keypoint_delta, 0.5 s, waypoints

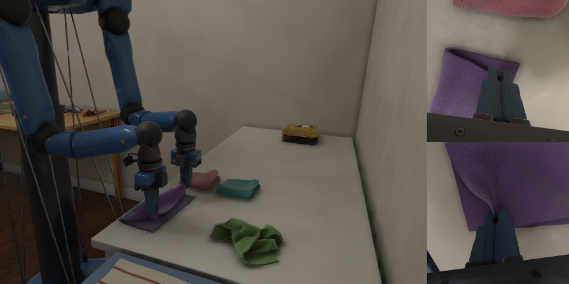R -169 440 801, 2 100 -1, 36 0 93, 5. L -83 434 969, 1 100 -1, 93 -1 -36, 5. Base. Camera 1287, 1 28 96, 100 -2 0

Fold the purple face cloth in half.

R507505497498501506495500497 L509504497491501502500501499 B500500500
